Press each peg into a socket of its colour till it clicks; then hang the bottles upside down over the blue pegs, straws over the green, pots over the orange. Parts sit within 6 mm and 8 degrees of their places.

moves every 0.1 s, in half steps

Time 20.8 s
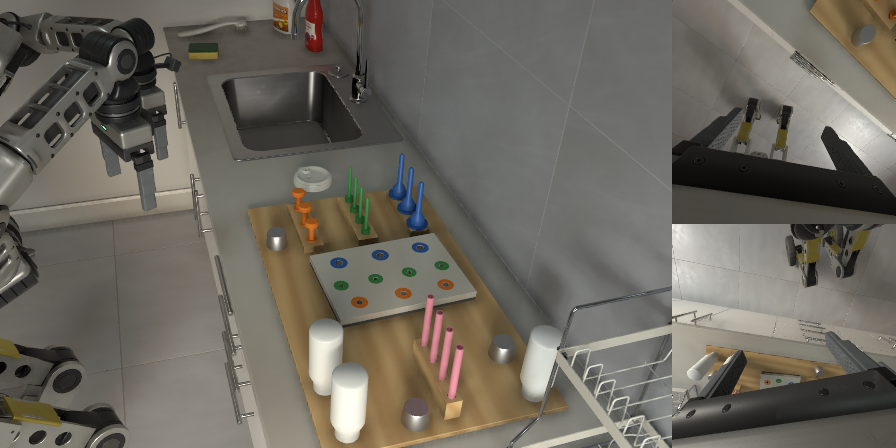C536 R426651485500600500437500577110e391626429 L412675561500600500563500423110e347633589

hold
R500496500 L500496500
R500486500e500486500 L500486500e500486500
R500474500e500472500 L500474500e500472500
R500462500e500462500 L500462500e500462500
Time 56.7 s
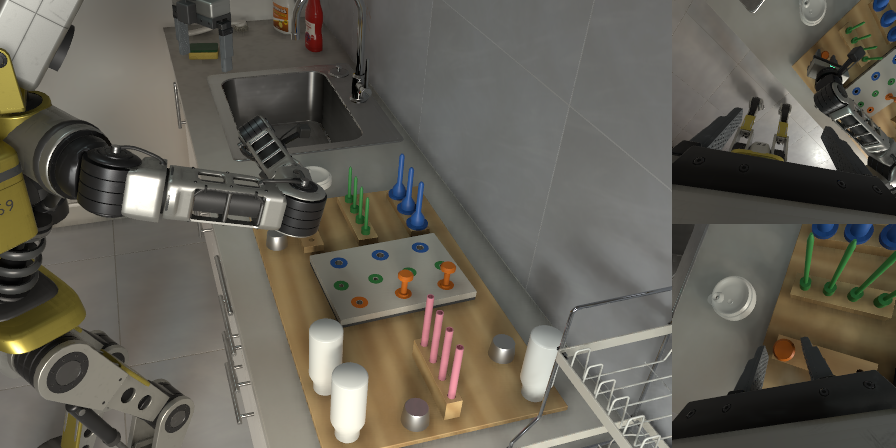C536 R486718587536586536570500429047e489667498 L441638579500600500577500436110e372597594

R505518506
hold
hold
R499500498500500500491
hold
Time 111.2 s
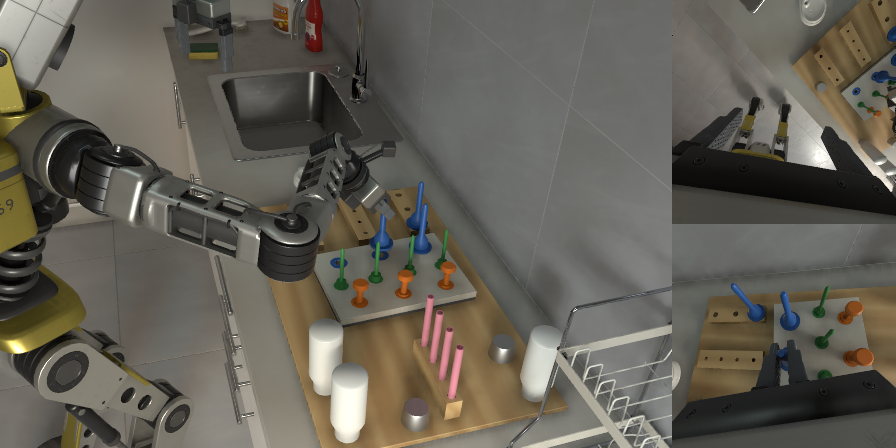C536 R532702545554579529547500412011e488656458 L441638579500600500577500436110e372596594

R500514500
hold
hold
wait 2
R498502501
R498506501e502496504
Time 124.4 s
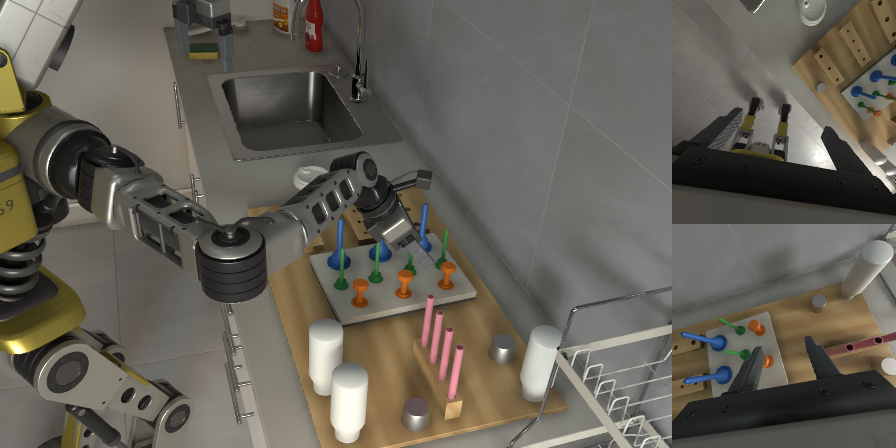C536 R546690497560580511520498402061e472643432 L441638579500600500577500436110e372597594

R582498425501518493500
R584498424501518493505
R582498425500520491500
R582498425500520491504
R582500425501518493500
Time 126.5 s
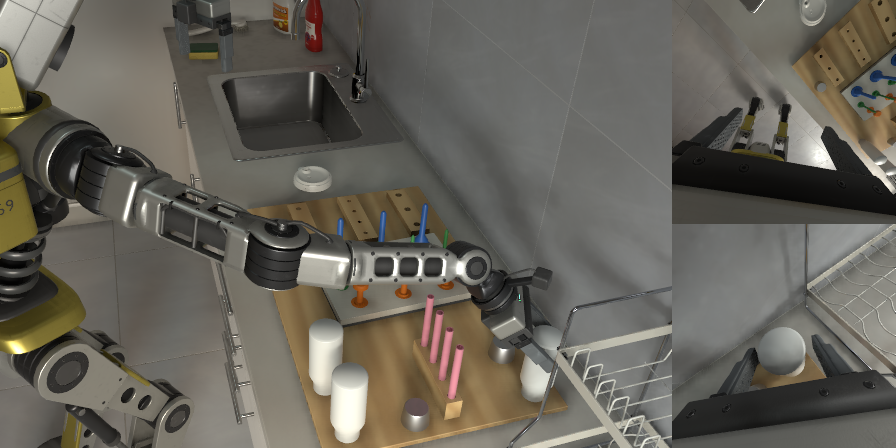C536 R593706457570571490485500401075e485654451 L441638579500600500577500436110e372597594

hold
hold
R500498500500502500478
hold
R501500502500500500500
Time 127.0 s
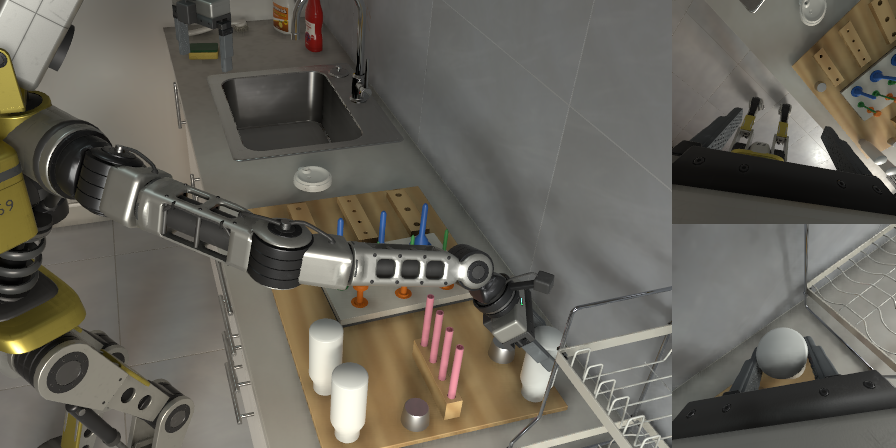C536 R594707457570571489484500401054e485655452 L441638579500600500577500436110e372597594

hold
hold
hold
R500486500
R500468500
R499448498
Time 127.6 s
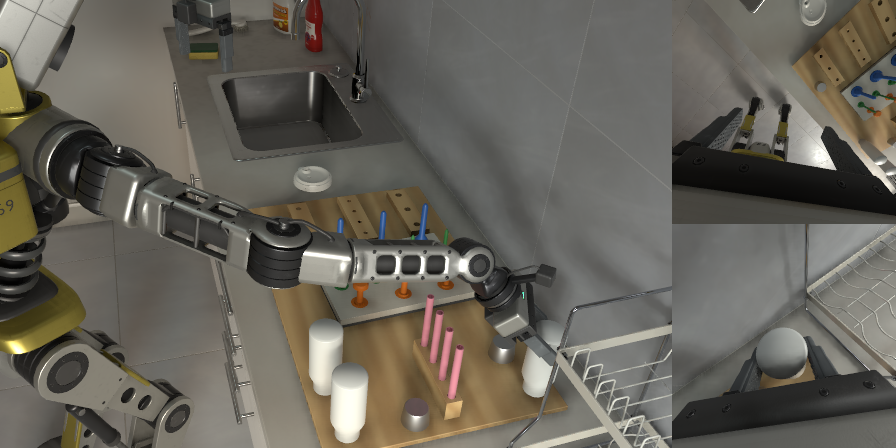C536 R594704457570571489484500401054e485654451 L441638579500600500577500436110e372597594

R497432503
R492418517500498500500
R485416535500496500500
R474436563500492500500
R463462587500490500500
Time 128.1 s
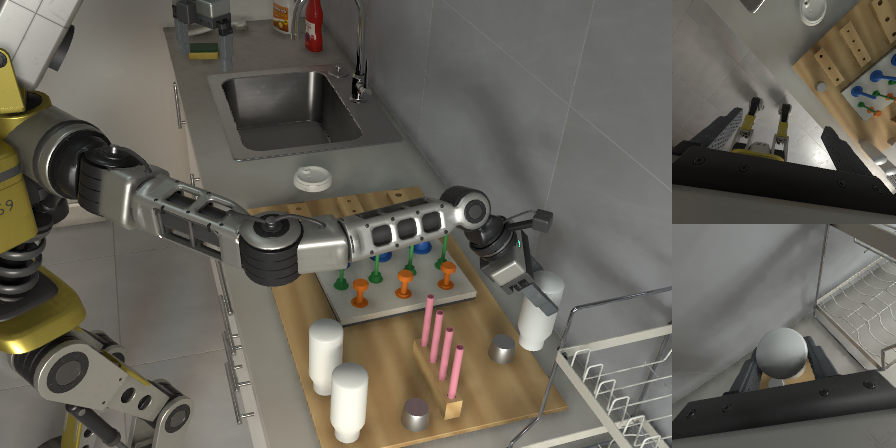C536 R589684468570571492489500401054e483649448 L441638579500600500577500436110e372597594

R457478599500488500500
R458484601500488500500
R457484602500488500500
R457484602500488500500e509496514
R457484599501488502500e511496519
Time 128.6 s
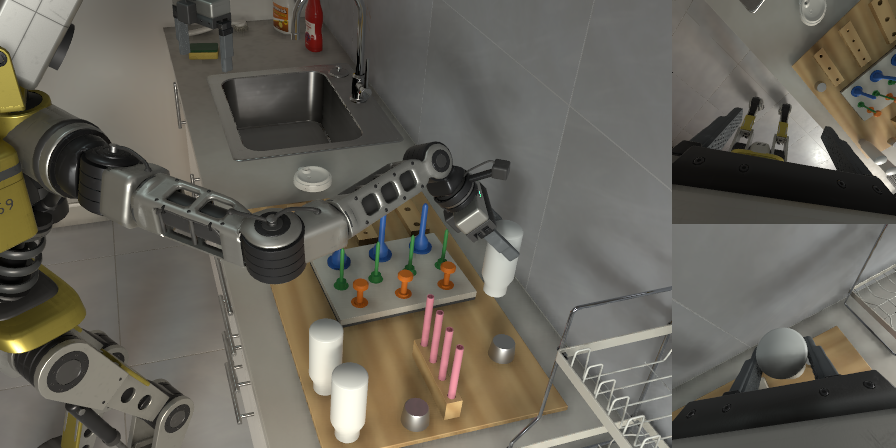C536 R578679495571570500500500400054e484649448 L441638579500600500577500436110e372596594

R457484602501488502500e515498524
R457484602500488500500
R457482602500488500500
R457484599500488500500
R457484599500488500500
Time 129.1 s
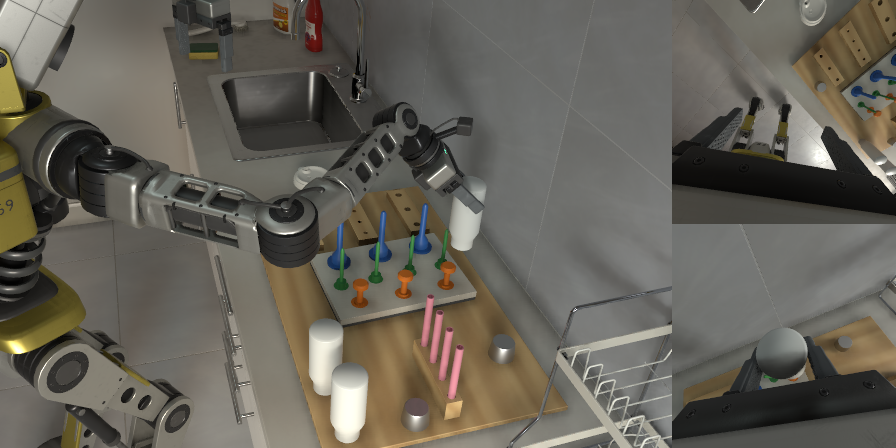C536 R567674522570571507511500401054e488649458 L441638579500600500577500436110e372596594

R456482600501488502500
R456482600500488500500
R458484596500488500500
R460490591500488500500
R470500569502490499500
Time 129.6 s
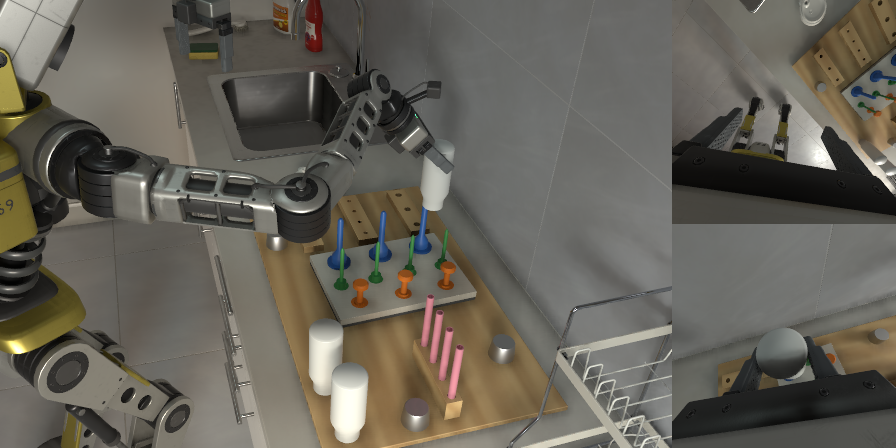C536 R556670548569571515522500402054e492649473 L441638579500600500577500436110e372596594

R481510544502490499500e504500522
R491512519e502498508
Re501496502
hold
hold
hold
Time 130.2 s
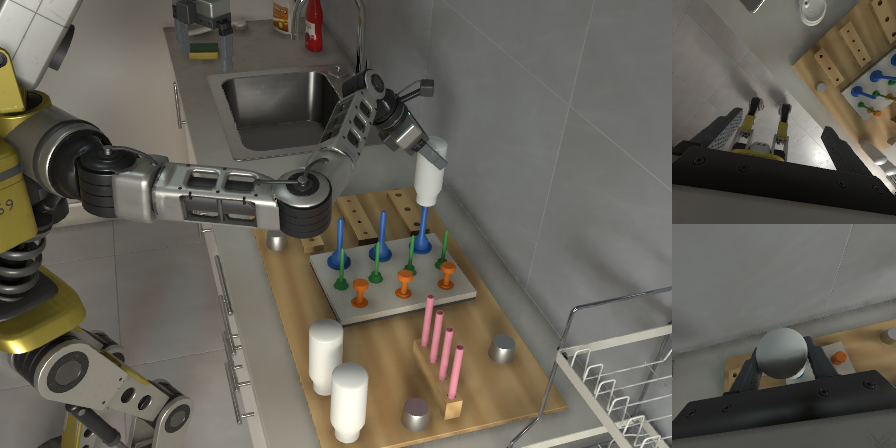C536 R554672552569570518525500403054e492649475 L441638579500600500577500436110e372596594

hold
R500516500
R500534500
R499554498
R499566498
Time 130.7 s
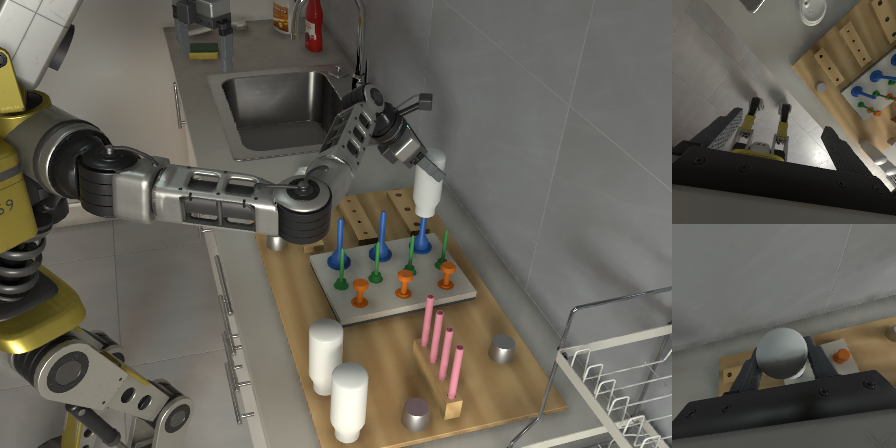C536 R554681551569571518525500403054e492651474 L441638579500600500577500436110e372596594

R499574498
R499574498
R500562500
R500546500
R498536501
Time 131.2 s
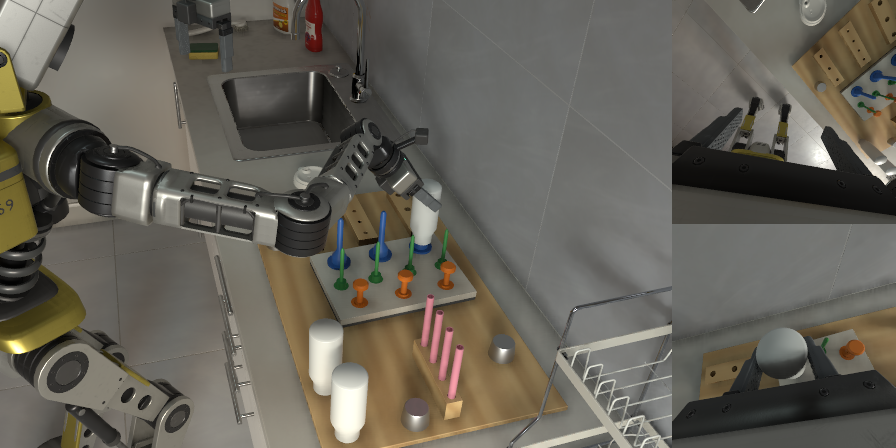C536 R554696551569570518525500403054e492657473 L441638579500600500577500436110e372596594

R498530501
R500516500
hold
hold
R500502500498500501521
hold
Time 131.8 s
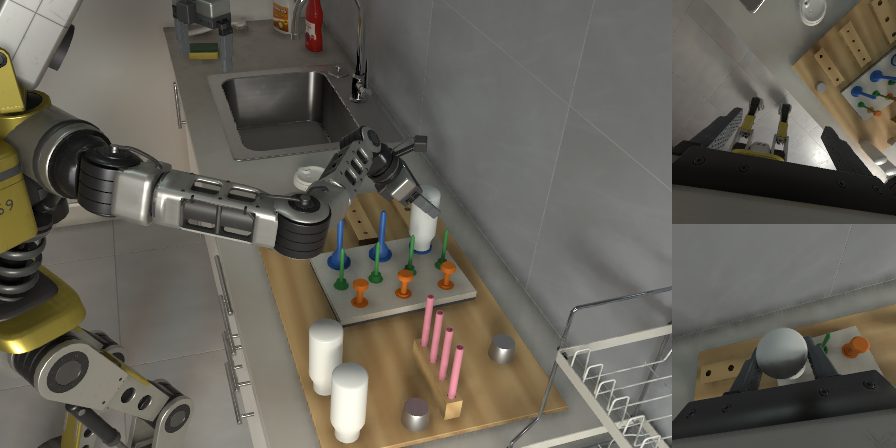C536 R554700551569570518525500403054e491658474 L441638579500600500577500436110e372596594

hold
hold
hold
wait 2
R495480498
R487456495
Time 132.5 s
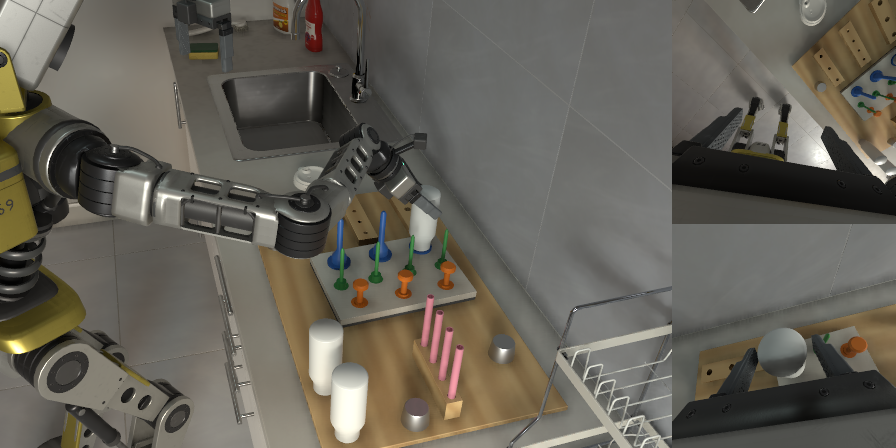C536 R553697551568571517525500403075e491658474 L441638579500600500577500436110e372596594

R479428492
R472416487
R464436459501506506500
R456468428501512511500
R454490409500514513500
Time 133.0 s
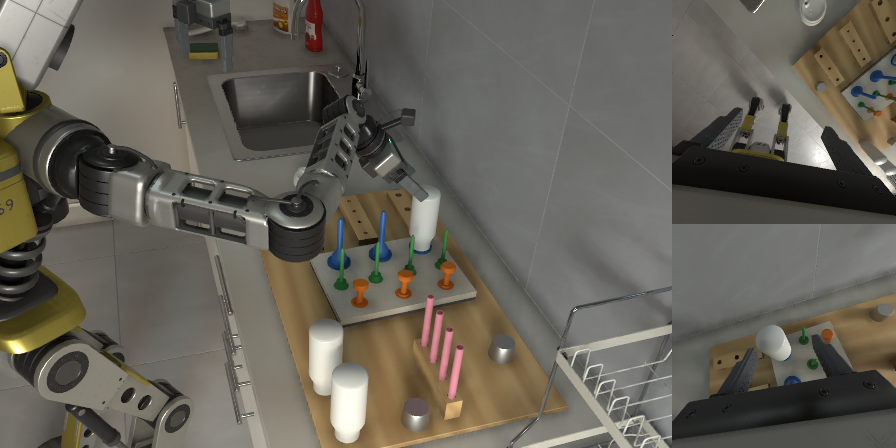C536 R543682540566574514520501402075e490652465 L441638579500600500577500436110e372596594

R451500404500516515500
R450504402500516515500
R450504402500516515500
R452506401499516516500
R450506402499516516500
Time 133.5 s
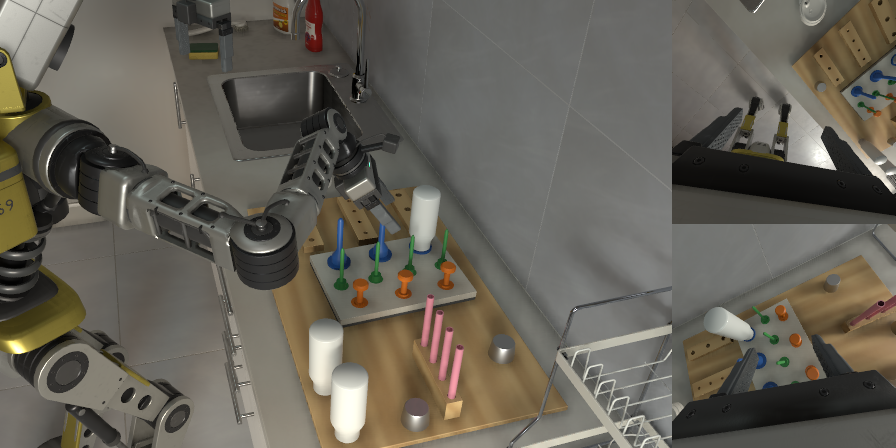C536 R531683517558581507507503400075e481647444 L441638579500600500577500436110e372596594

R450504402499516516500
R450504402500516515500e441486428
R450504402500516515500e431488433
R450504402500516515500e427490437
R450502402499516516500
